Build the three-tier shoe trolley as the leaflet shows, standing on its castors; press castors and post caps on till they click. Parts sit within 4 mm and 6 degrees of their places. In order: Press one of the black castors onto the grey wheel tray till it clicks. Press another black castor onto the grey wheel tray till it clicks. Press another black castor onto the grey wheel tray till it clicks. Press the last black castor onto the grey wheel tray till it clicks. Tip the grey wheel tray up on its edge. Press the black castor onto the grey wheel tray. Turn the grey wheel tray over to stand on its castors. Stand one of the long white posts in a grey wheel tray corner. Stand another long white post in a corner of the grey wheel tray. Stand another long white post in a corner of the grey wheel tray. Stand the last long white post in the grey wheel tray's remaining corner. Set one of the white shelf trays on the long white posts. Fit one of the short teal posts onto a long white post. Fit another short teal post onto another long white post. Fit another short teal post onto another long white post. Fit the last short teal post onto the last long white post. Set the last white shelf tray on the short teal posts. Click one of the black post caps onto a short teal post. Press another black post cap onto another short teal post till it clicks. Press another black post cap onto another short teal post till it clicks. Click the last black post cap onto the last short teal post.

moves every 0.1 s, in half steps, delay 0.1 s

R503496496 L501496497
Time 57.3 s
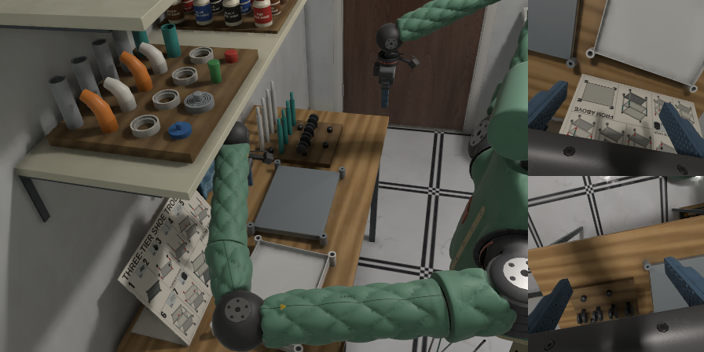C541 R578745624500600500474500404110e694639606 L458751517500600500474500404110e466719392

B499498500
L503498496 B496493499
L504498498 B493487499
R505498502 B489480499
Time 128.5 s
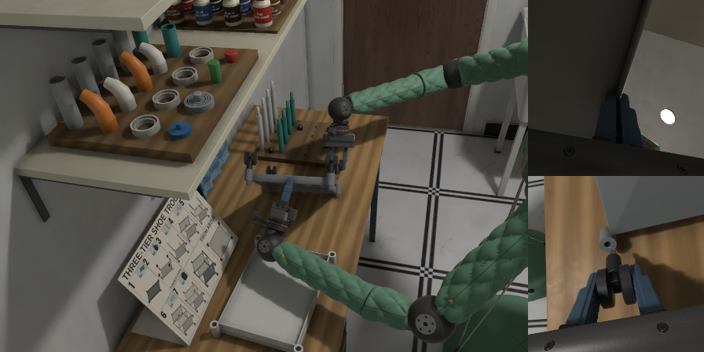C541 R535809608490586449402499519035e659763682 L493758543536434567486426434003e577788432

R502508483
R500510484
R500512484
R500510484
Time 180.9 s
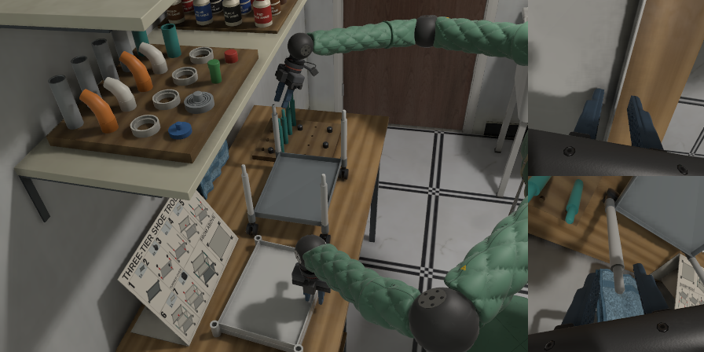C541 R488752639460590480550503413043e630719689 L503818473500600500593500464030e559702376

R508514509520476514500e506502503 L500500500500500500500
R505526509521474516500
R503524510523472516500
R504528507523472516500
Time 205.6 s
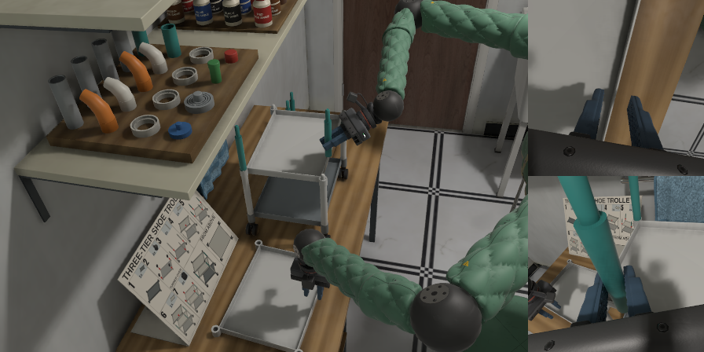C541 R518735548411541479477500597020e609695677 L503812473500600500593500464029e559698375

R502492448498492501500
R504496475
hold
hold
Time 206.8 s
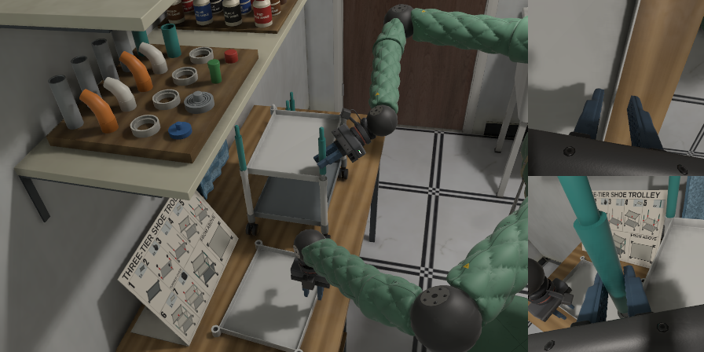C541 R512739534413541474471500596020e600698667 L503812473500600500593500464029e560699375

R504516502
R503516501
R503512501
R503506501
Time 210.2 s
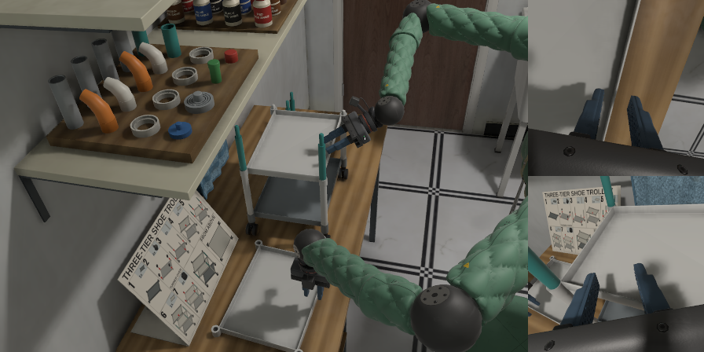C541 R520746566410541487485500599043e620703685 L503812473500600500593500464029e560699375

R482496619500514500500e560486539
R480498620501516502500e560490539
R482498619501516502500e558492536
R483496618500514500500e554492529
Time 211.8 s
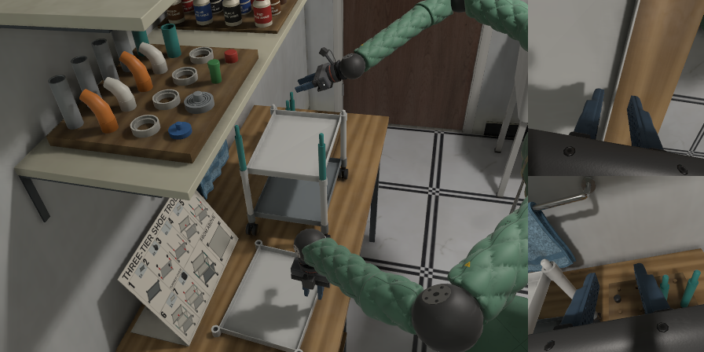C541 R504750662412541523526500597043e662696707 L503812473500600500593500464029e560699375

R496598544500516500500
R498606536500516500500e464554482
R499608533500514500500e463554480
R500610535501514502500e464560477
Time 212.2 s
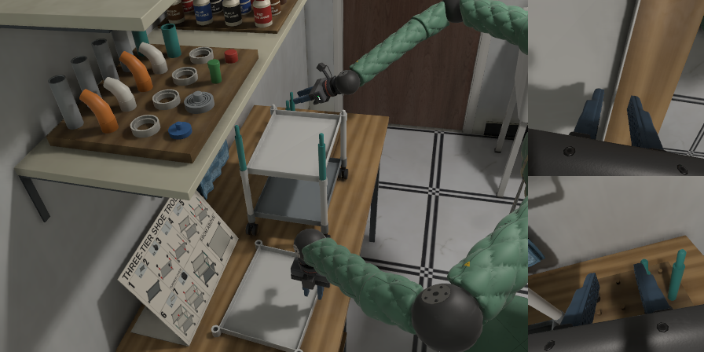C541 R502771672415541533536500593043e659706705 L503812473500600500593500464029e560699375

R500610535501514502500e462566474
R500602532500514500500e462558474
R500600528500512500500
R500574523500510500500
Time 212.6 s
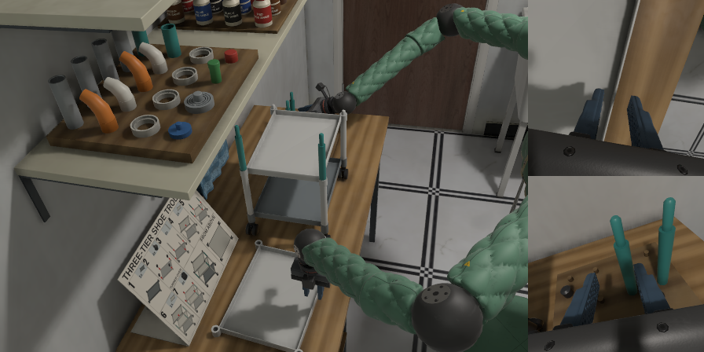C541 R502794679418541541545500589043e654717701 L503812473500600500593500464029e560699375

R500550516500508500500
R502526511
hold
hold
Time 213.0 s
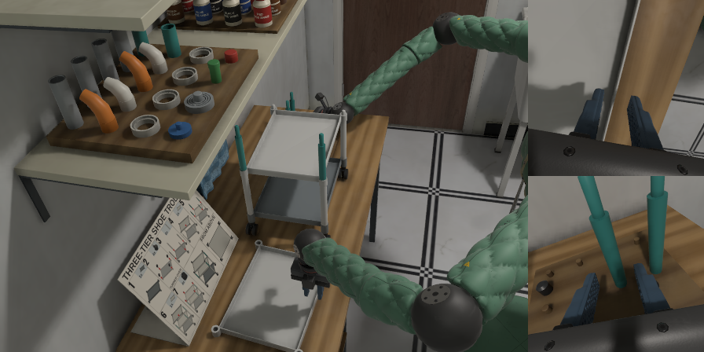C541 R501804682420541544549500587043e651724698 L503812473500600500593500464029e560699375

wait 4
R502498499
hold
hold
R500498500
R493500504
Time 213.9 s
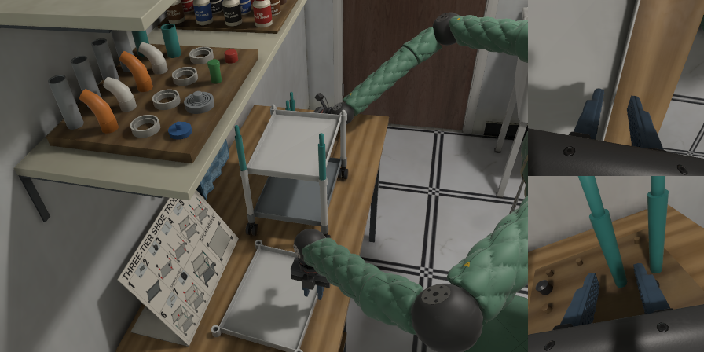C541 R501804682420541544549500587043e651724698 L503812473500600500593500464029e560699375

R484506509
R471512517
R462518522
R460518523
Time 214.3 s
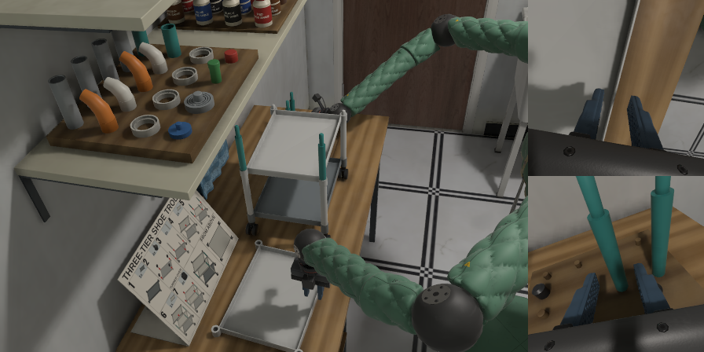C541 R498806683420541544549500587043e648725697 L503812473500600500593500464029e560699375

R467514519
R479508512
R490502506
hold
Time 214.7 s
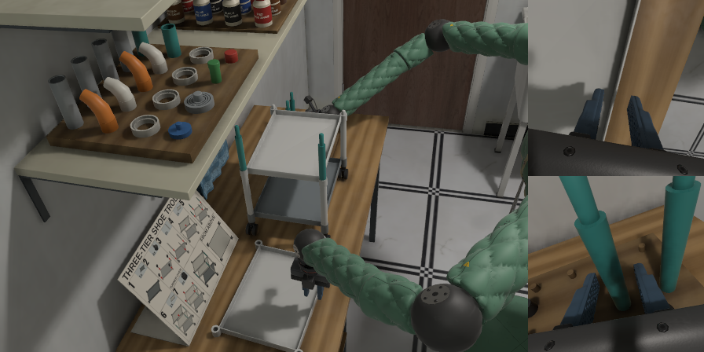C541 R490810687420541544549500587043e643728693 L503812473500600500593500464029e560699375

hold
R503498501500500500460
R503498501500500500460
R502498499500500500460
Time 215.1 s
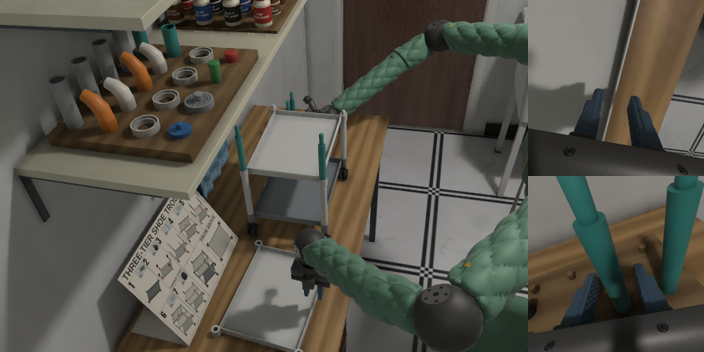C541 R490810688420541544549500587043e643728693 L503812473500600500593500464029e560699375

R502496499500500500470
hold
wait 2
R503490501
R503480501
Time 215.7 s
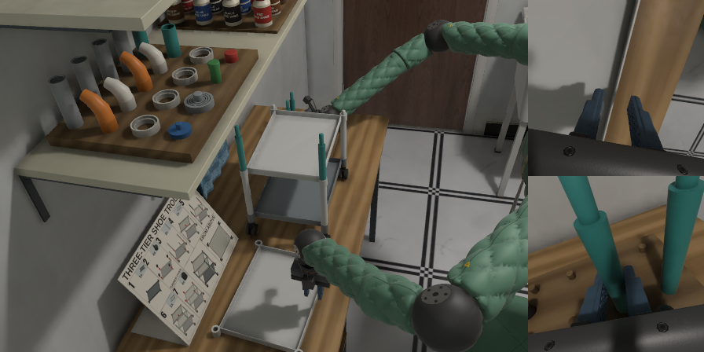C541 R490810688420541544549500587020e643728693 L503812473500600500593500464029e560699375

R502460499e488480500
R501444497
R498428489500496500500
R499420478500492500500
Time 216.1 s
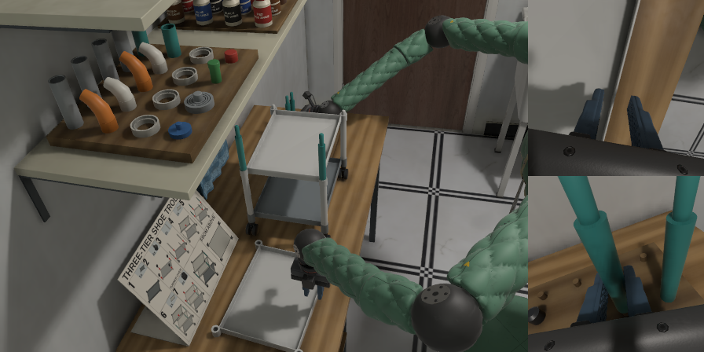C541 R490803688420541544549500587020e643723695 L503812473500600500593500464029e560699375

R496410461500486500500
R493402448500480500500
R492398438500476500500
R492398435500474500500e492444507
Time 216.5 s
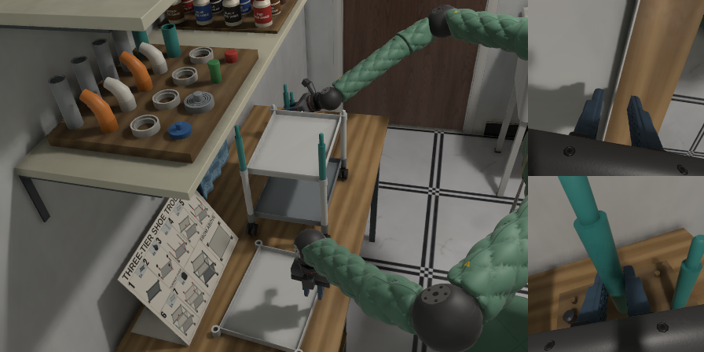C541 R488785680416541537540500592020e646714698 L503812473500600500593500464029e560699375

R491398433500474500500
R490396432500474500500
R490402432500474500500
R492398431498474501500
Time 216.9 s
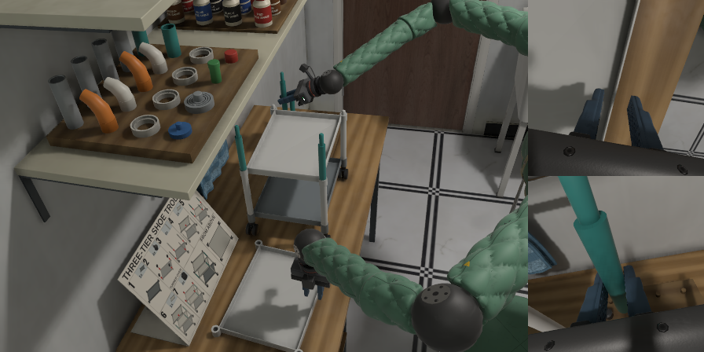C541 R486765666411541521523499597020e647702701 L503812473500600500593500464029e560699375

R492400426497474499500
R491408422500474500500
R490420415500474500500
R491438417500478500500
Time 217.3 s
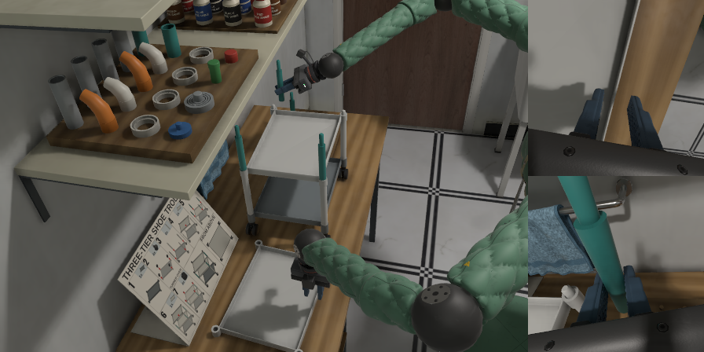C541 R484745651409541505505500600020e646690701 L503812473500600500593500464029e560699375

R493456432500484500500
R498472453500488500500
R500484477
R502492492
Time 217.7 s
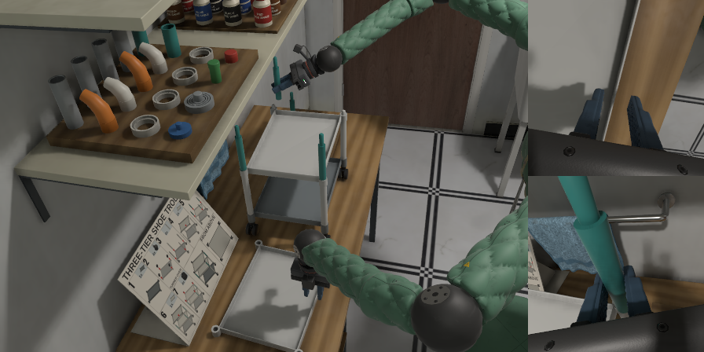C541 R482735637409541493492500600020e642683699 L503812473500600500593500464029e560699375

hold
hold
hold
R498500501
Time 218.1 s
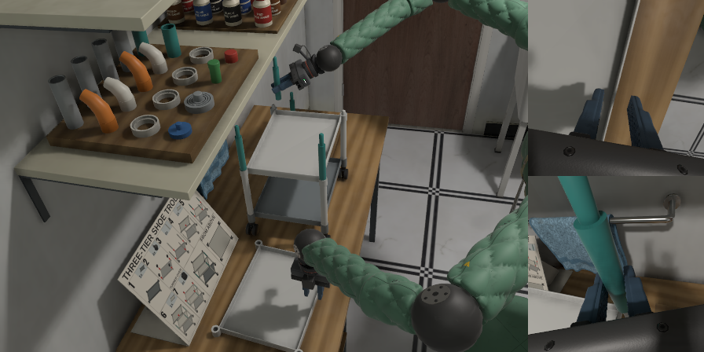C541 R482735636409541492491500600020e641682699 L503812473500600500593500464029e560699375

R493504500
R483508498
R477512497
R480516498
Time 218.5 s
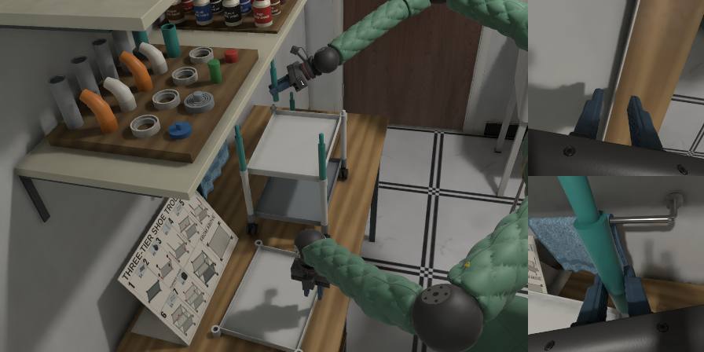C541 R479736635409541492491500600020e639683698 L503812473500600500593500464029e560699375

R487516498
R496516500
R501518502
R504518502
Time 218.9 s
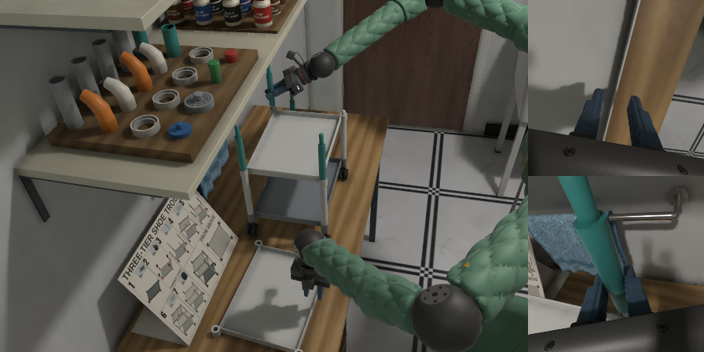C541 R476740635409541492491500600020e636685696 L503812473500600500593500464029e560699375

R504516502
R503512501
R503506501
R503502501
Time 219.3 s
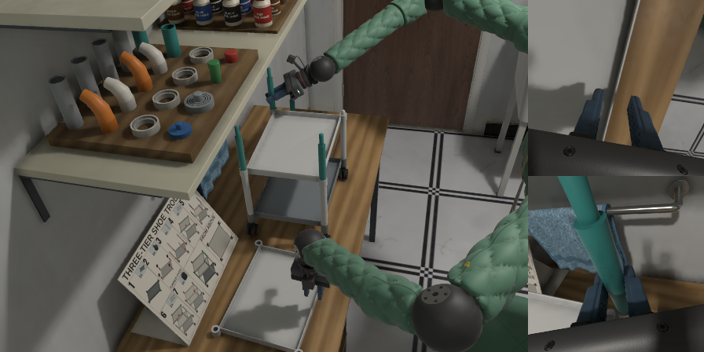C541 R476744635409541492491500600020e636688696 L503812473500600500593500464029e560699375

hold
hold
R503498501
hold
hold
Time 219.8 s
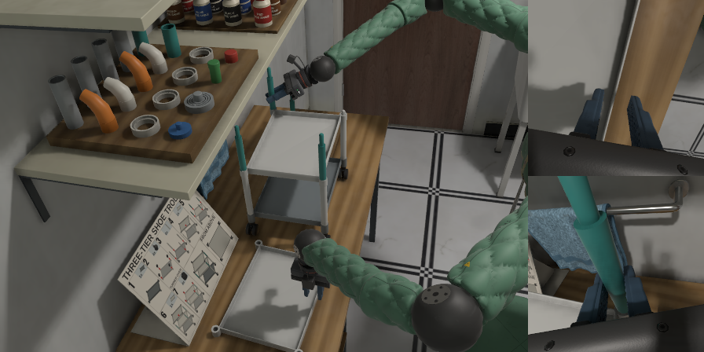C541 R476744635409541492491500600020e636688696 L503812473500600500593500464029e560699375

hold
R503496501
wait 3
R505496501500500500523
hold
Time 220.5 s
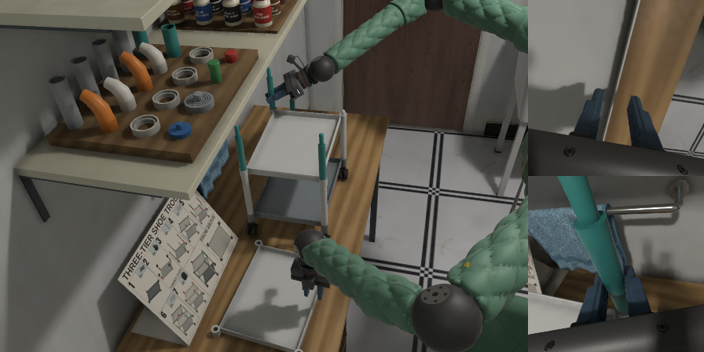C541 R476744635409541492491500600020e636688696 L503812473500600500593500464029e560699375

hold
R503498501
hold
hold
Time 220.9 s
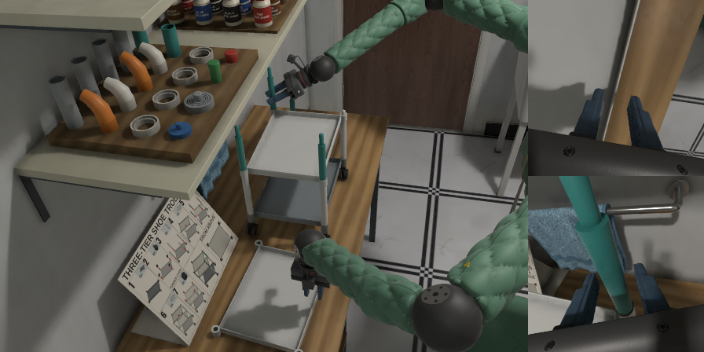C541 R476744635409541492491500600043e636688696 L503812473500600500593500464029e560699375

hold
R513496502
R524492502
R542480505
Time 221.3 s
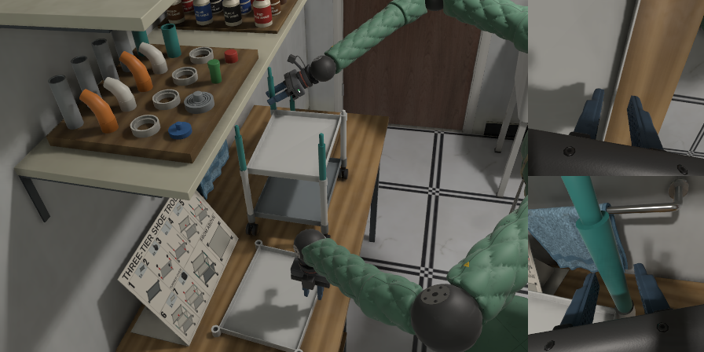C541 R477744635409541492491500600043e636688696 L503812473500600500593500464029e560699375

R555470507500502500500
R558470517500506500500
R549484529498512501500
R536514546498520501500
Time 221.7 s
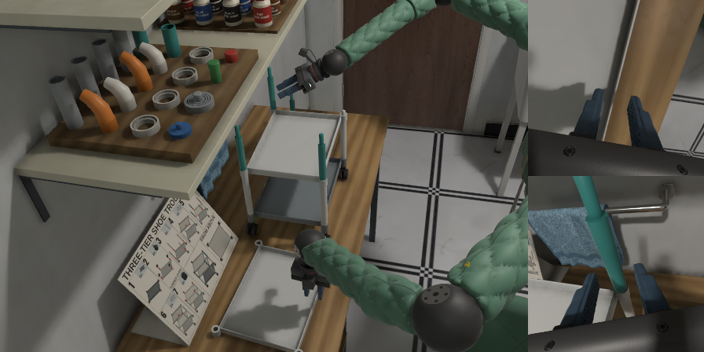C541 R488739637409541495495500600043e645686700 L503812473500600500593500464029e560699375

R524544558500524500500
R519570568500526500500
R520582574500528500500
R523592579500530500500
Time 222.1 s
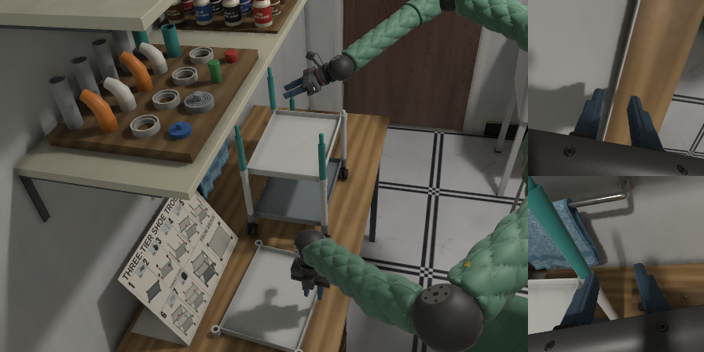C541 R492749650409541511512500599043e650693703 L503812473500600500593500464029e560699375

R524586576500528500500
R524590576500528500500e496552493
R521588576501528502500e489548490
R522592577501530502500
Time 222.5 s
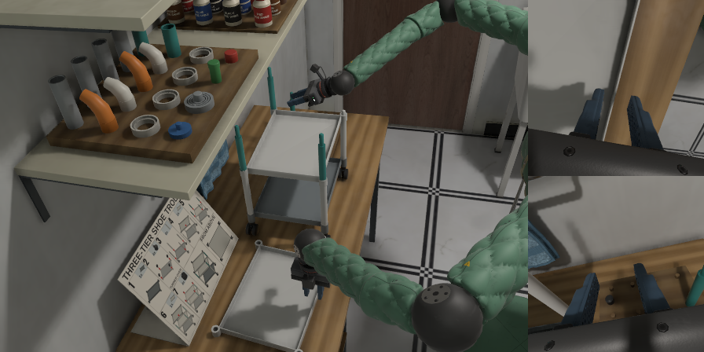C541 R497768666413541528531500595043e653704703 L503812473500600500593500464029e560699375

R522590577500530500500
R524592576502530499500
R523588575502528499500
R522582570500526500500
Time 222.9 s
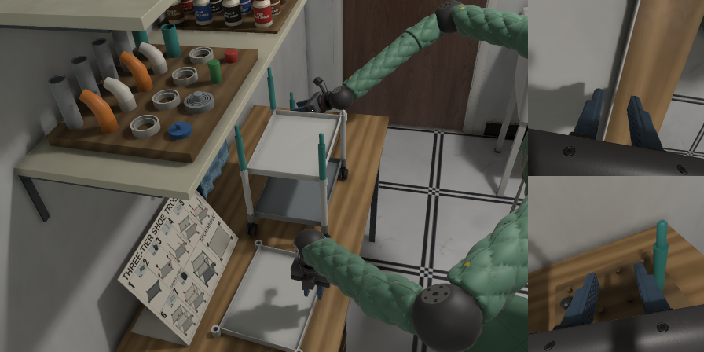C541 R501788682421541546551500586043e653714701 L503812473500600500593500464029e560699375

R521574564500524500500e475540480
R518556547500520500500
R512538532500514500500
R506518515
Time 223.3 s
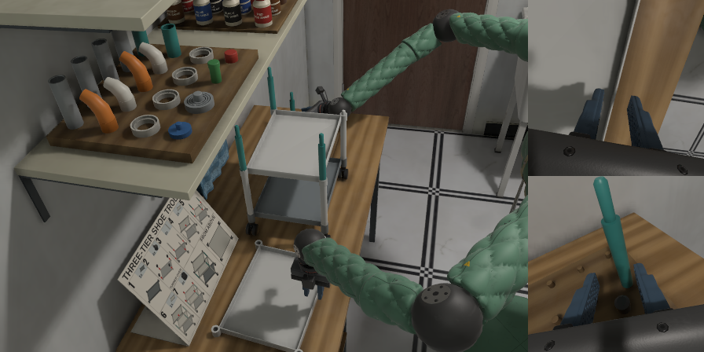C541 R504802694430541558564500577043e651721699 L503812473500600500593500464029e560699375

hold
hold
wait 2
R496500505
R486506513
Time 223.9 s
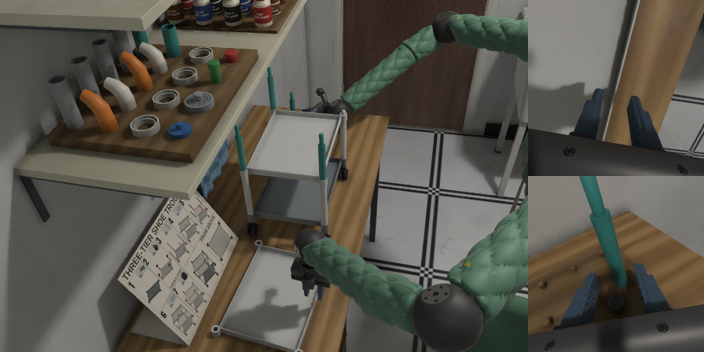C541 R505804695430541559565500576043e651722698 L503812473500600500593500464029e560699375

R475514524501502502500
R467518531
R468518528
R475514524
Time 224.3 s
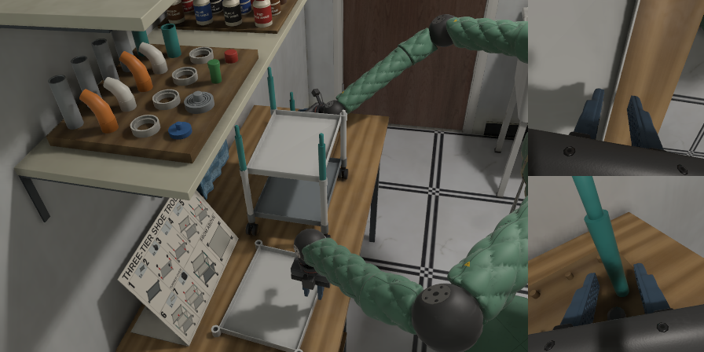C541 R499807700431541560565500576043e646725696 L503812473500600500593500464029e560699375

R485508518
R492502510
hold
R501498502
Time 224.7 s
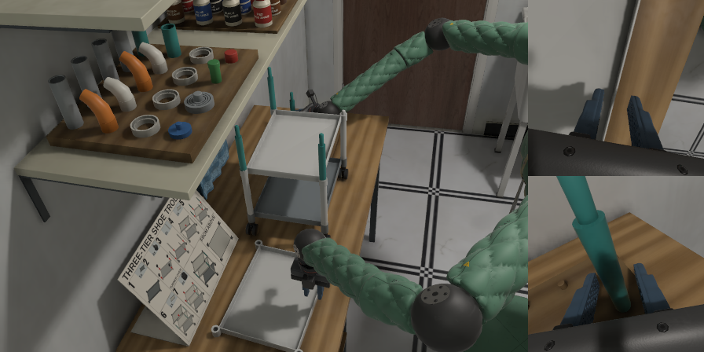C541 R495810704431541560565500576043e643726694 L503812473500600500593500464029e560699375

R503498501500500500460
R503498501500500500460
R503496501500500500460
R503496501500500500472
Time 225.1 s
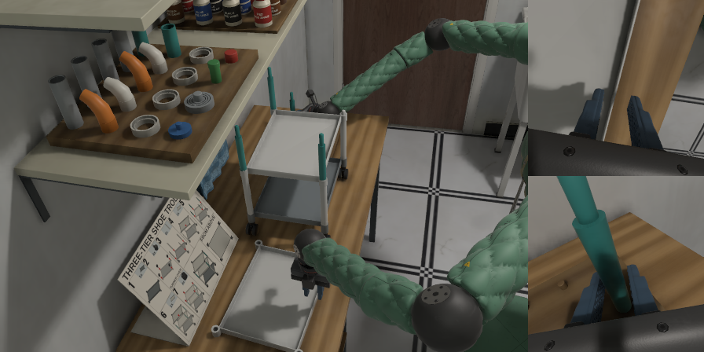C541 R495810704431541560565500576020e643726694 L503812473500600500593500464029e560699375

hold
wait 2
R502490499
R502480499
R502462499
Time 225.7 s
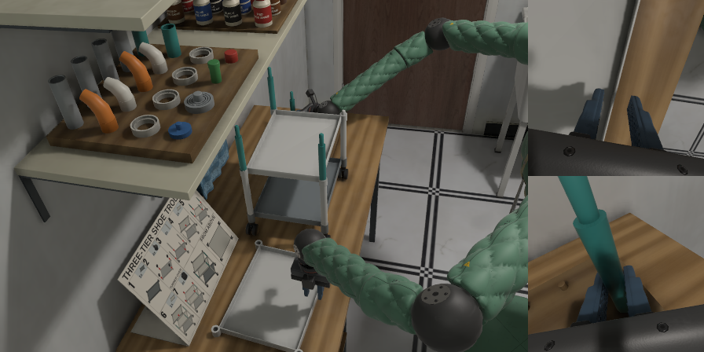C541 R495809704431541560565500576020e643726694 L503812473500600500593500464029e560699375

R502446496e495478503
R510430485500494500500e502466511
R516422472500490500500
R528422453500482500500
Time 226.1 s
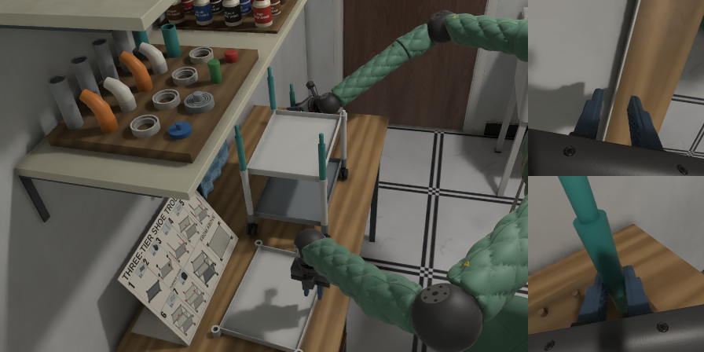C541 R496798702429541558563500577020e646721697 L503812473500600500593500464029e560699375

R533424434500476500500
R542424425500472500500
R544422417500470500500
R546422416500470500500
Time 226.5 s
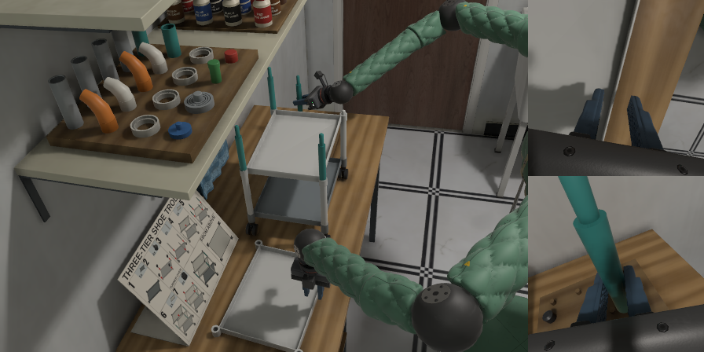C541 R503782688421541546550500587020e656712703 L503812473500600500593500464029e560699375

R544422417500470500500
R546422416500470500500e537462516
R545422414500468500500e533462513
R545424414498468501500e532464511
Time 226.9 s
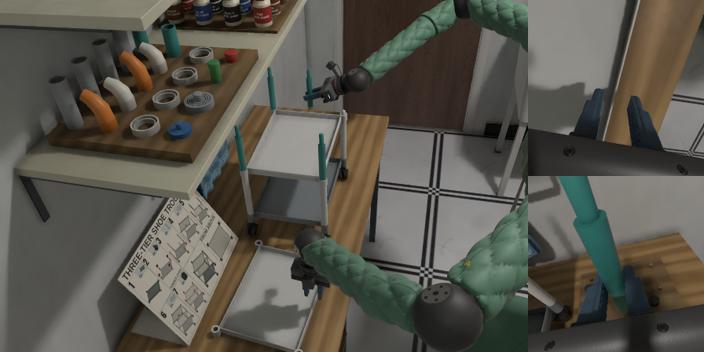C541 R512766671413541528531499595020e668704707 L503812473500600500593500464029e560699375

R547422414498468501500
R549422413500470500500
R548424412500470500500
R550432411500468500500
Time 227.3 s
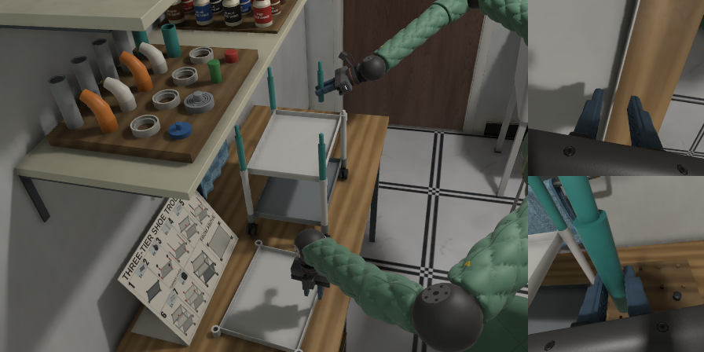C541 R522751653409541509510499600020e677696710 L503812473500600500593500464029e560699375

R551440405500468500500
R557450400499468498500
R557460400499470498500
R554468406500472500500
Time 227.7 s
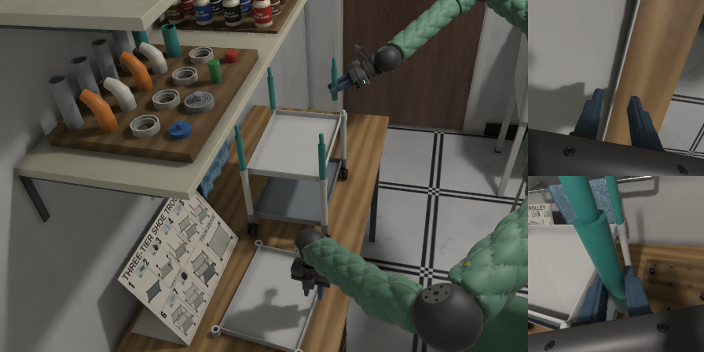C541 R533740633410541489488500599020e683691711 L503812473500600500593500464029e560699375

R548474419498476501500e495482499 Le491504512
R534482443498482501500
R523486464500488500500
R512494484
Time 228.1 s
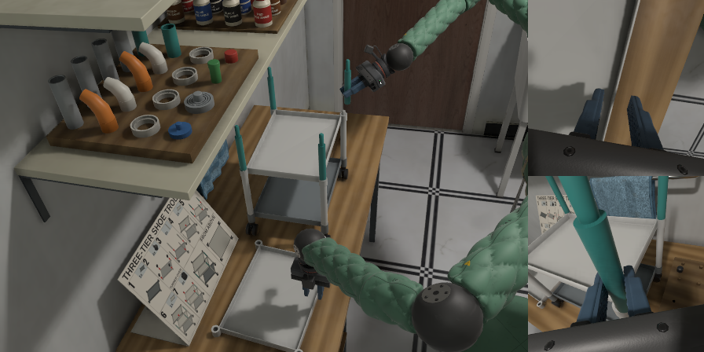C541 R541735619412541475473500596020e685687712 L503812473500600500593500464029e559699375

hold
R502498499
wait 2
R499498498
R494502497
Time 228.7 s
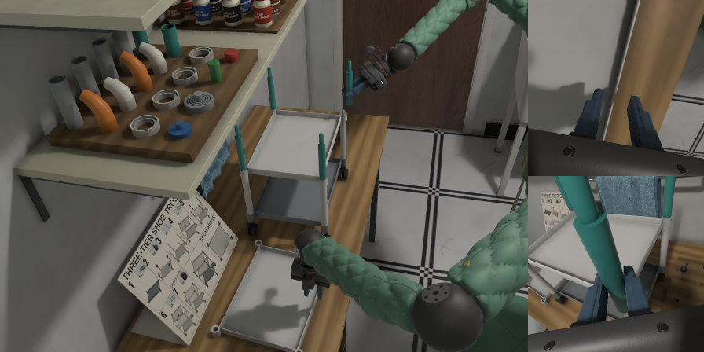C541 R542735617413541474471500596020e685687712 L503812473500600500593500464029e560699375

R484508493
R479514492
R482516492
R488516495
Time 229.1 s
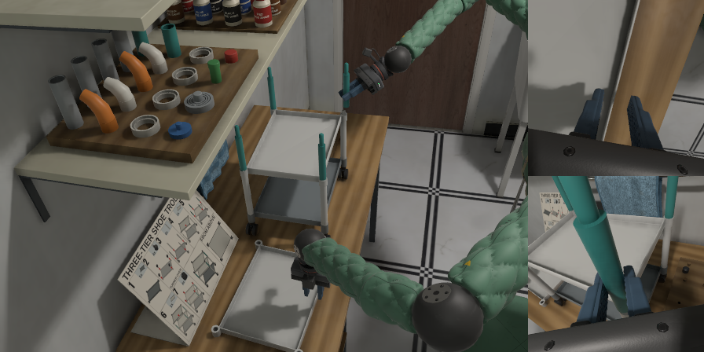C541 R539737616413541474471500596020e681688711 L503812473500600500593500464029e560699375

R497516499
R502518499
R504516500
R502514499
